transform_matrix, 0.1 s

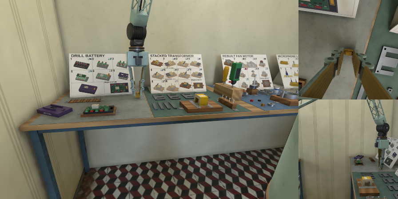R 785 309 46, 0 0 -100, 8 -100 0, 25. Base. Camera -56 375 294, 93 -16 -33, -16 -99 1
matrix: 0.997 0.083 0.005 0.785 0.083 -0.997 0.002 0.309 0.005 -0.002 -1.000 0.046; gripper: 0.025
base: 0.000 0.000 0.000

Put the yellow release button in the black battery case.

matrix: 0.980 0.201 0.000 0.770 0.201 -0.980 -0.001 0.320 -0.001 0.001 -1.000 0.078; gripper: 0.019
